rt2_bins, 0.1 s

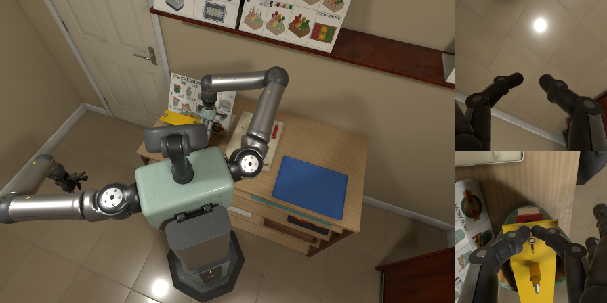R 460 -205 257, -6 5 -100, -76 64 8, 0, tips 0 -9 145, 23 79 145, 0 7 146, -23 79 145. L 420 545 52, 1 1 -100, -99 15 -1, 19, tips 0 19 145, 23 -102 129, 0 -17 147, -23 -103 129. Base. Camera -336 11 1327, 49 -20 -85, -34 -94 3

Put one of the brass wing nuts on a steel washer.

0 128 129 129 128 128 128 254 128 128 128 128 128 128 128 128 128 128 128 128 128 128 128 128 128 128 216 128 128 128 128 128 128 128 128 128 128 128 128 128 128 128
